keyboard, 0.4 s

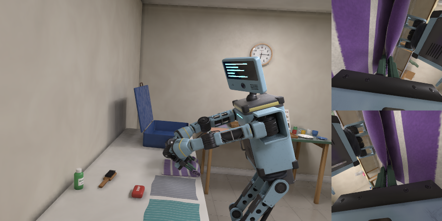R 239 632 1686, 83 56 -7, -56 83 5, 6. L 228 632 1507, 83 55 -6, 55 -84 -4, 7. Base. Camera 662, 1 16 99, 100 -6 0

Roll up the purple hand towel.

R> d9 f2 s1 j1 x5 L> d10 f2 s1 j1 x7
